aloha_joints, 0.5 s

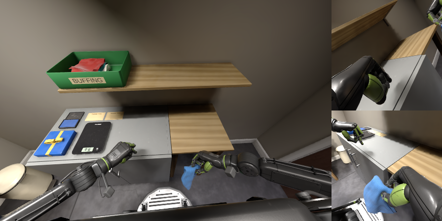R joints -5 77 -45 131 64 -17 25, 234 -158 858, -27 51 -81, 89 45 -1, 0, tips 15 37 123, 16 56 124, 7 45 63, -10 43 56, -22 42 51. L joints -12 61 -35 129 0 -13 39, 333 136 873, 37 -35 -86, -63 59 -50, 0, tips 21 -44 80, 18 -47 124, 6 -43 74, -10 -40 66, -22 -38 60. Torso joints 474. Base. Camera 99 -7 1441, 67 -5 -74, -8 -100 0
[-0.214, 1.059, -0.608, 2.252, -0.001, -0.231, 0.678, 0.00, 0.021, -0.044, 0.080, 0.018, -0.047, 0.124, 0.006, -0.043, 0.074, -0.010, -0.040, 0.066, -0.022, -0.038, 0.060, -0.095, 1.348, -0.787, 2.287, 1.111, -0.304, 0.443, 0.00, 0.015, 0.037, 0.123, 0.016, 0.056, 0.124, 0.007, 0.045, 0.063, -0.010, 0.043, 0.056, -0.022, 0.042, 0.051, 0.474, 0.000, 0.000, 0.000]

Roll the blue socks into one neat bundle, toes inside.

[-0.214, 1.059, -0.608, 2.252, -0.001, -0.230, 0.678, 0.00, 0.021, -0.045, 0.081, 0.018, -0.048, 0.125, 0.006, -0.044, 0.074, -0.010, -0.040, 0.066, -0.022, -0.038, 0.060, 0.022, 1.257, -0.660, 2.314, 0.889, -0.643, 0.660, 0.01, 0.016, 0.045, 0.121, 0.018, 0.049, 0.121, 0.006, 0.045, 0.063, -0.010, 0.043, 0.056, -0.021, 0.041, 0.051, 0.474, 0.000, 0.000, 0.000]
